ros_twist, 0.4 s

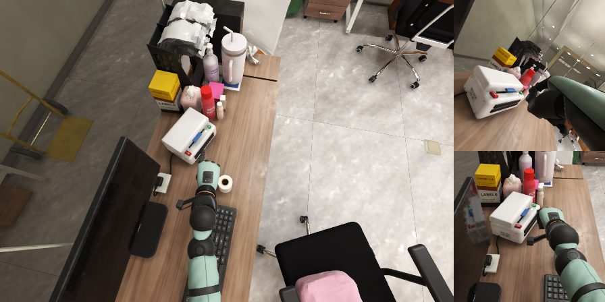R 459 135 154, 43 8 -90, 88 16 44, 0, tips 31 81 92, 26 109 123, 5 40 64, -11 36 60, -25 27 67. Camera 255 11 909, 35 7 -93, 20 -98 0

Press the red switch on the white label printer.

twist: {linear: {x: 0.029, y: 0.065, z: -0.059}, angular: {x: -0.01, y: 0.00, z: 0.53}}
gripper: {position: 0.000}
thumb: {thumb_x: 0.000, thumb_y: 0.000, thumb_z: 0.000}
index: {index_x: 0.000, index_y: 0.000, index_z: 0.000}
middle: {middle_x: 0.000, middle_y: 0.000, middle_z: 0.000}
ring: {ring_x: 0.000, ring_y: 0.000, ring_z: 0.000}
little: {little_x: -0.002, little_y: 0.007, little_z: -0.011}
